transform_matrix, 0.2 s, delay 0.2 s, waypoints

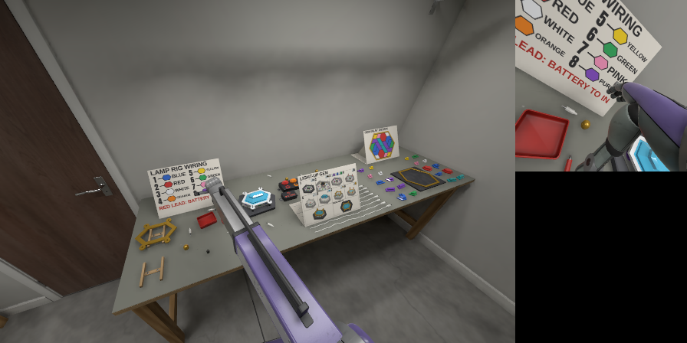R 815 240 984, 0 0 -100, 100 2 0, 93, tips 15 -27 114, 21 120 108, 4 122 112, -13 122 109, -29 116 87. Base. Camera 43 152 1703, 80 -17 -57, -21 -98 0
matrix: -0.016 1.000 0.003 0.815 1.000 0.016 0.002 0.240 0.002 0.003 -1.000 0.984; gripper: 0.093; thumb: 0.015 -0.027 0.114; index: 0.021 0.120 0.108; middle: 0.004 0.122 0.112; ring: -0.013 0.122 0.109; little: -0.029 0.116 0.087
base: 0.000 0.000 0.000

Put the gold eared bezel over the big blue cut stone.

matrix: -0.016 1.000 0.004 0.815 1.000 0.016 0.000 0.241 0.000 0.004 -1.000 0.983; little: -0.029 0.116 0.088
base: 0.046 0.085 0.208
